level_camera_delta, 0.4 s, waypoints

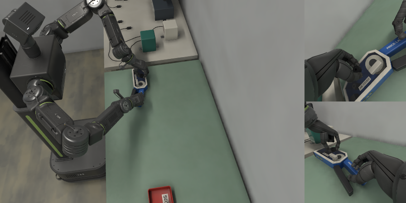R -149 1035 805, -18 77 62, 94 -6 35, 22, tips 13 22 105, 20 57 105, 5 57 105, -8 33 56, -18 33 50. L -123 1030 955, -2 100 1, -100 -2 5, 17, tips 14 -24 104, 20 -53 105, 5 -54 105, -8 -33 50, -18 -33 45. Base. Camera 1080, -5 80 60, 100 6 0

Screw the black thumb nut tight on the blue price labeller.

R499505500498501501501t500499499i500501500m498501502r500500500l500501499 L501501501499600499485t501485495i499507497m500506498r500499499l500499498 B500500500
